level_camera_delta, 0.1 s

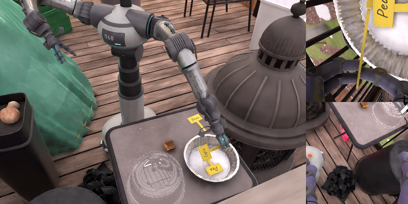R -328 535 780, 65 67 -36, -16 -34 -93, 83, tips 0 -50 96, 8 49 97, -8 49 97. L 262 720 489, 41 75 -53, -8 60 79, 0, tips 0 7 83, 8 -2 84, -8 -2 84. Camera 1539, 0 71 71, 100 -1 0

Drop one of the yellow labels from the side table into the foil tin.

R500500500 L499529499500500500500t500496497i500505496m500504497
